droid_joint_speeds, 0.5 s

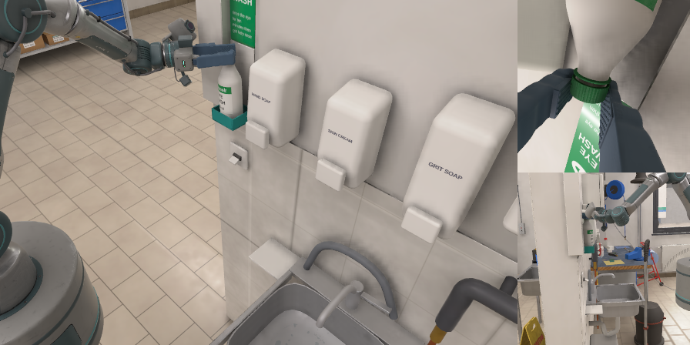R joints -109 31 99 67 -68 -45, 7 712 1519, 64 77 4, -77 64 -1, 32. Torso joints 469. Camera 748 12 1950, -51 57 -64, 73 68 2

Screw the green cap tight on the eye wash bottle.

[-0.01, 0.02, -0.11, 0.13, -0.06, -0.14, 0.98, 0.000]
